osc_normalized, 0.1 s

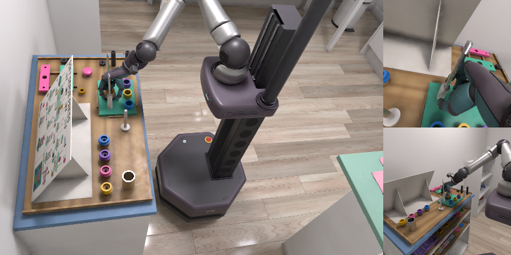R 520 -4 89, 12 35 -93, 97 -26 2, 22, tips 15 21 124, 15 73 125, 7 44 73, -10 41 64, -22 40 58. Base. Camera 546 880 1116, -25 -55 -79, -97 19 17

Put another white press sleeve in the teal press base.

[0.001, 0.000, 0.038, 0.000, 0.000, 0.000, 0.54, 0.000, 0.000, 0.000, 0.000, 0.000, 0.000, 0.000, 0.000, 0.000, 0.000, 0.001, 0.008, 0.000, 0.000, 0.000, 0.000, 0.000, 0.000]
